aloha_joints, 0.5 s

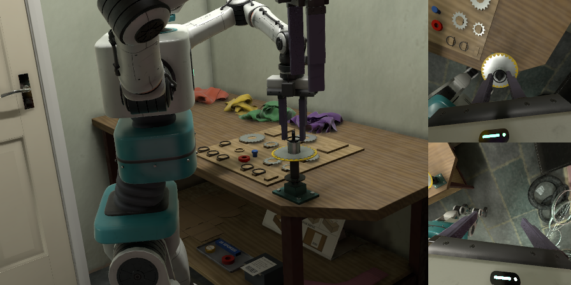R joints 0 123 28 93 -53 112 -162, 333 -426 460, 0 0 -100, 0 -100 0, 128. L joints 110 28 -110 108 104 -75 137, 410 91 181, 0 0 -100, 88 -47 0, 40. Torso joints 396. Base. Camera 136 -1299 650, 4 95 -32, 99 -6 -8
[1.921, 0.482, -1.917, 1.884, 1.822, -1.316, 2.397, 0.31, 0.005, 2.148, 0.483, 1.617, -0.923, 1.947, -2.823, 1.00, 0.396, 0.000, 0.000, 0.000]

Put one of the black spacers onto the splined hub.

[1.877, 0.477, -1.942, 1.882, 1.774, -1.281, 2.406, 0.23, 0.004, 2.149, 0.483, 1.616, -0.922, 1.947, -2.824, 1.00, 0.396, 0.000, 0.000, 0.000]
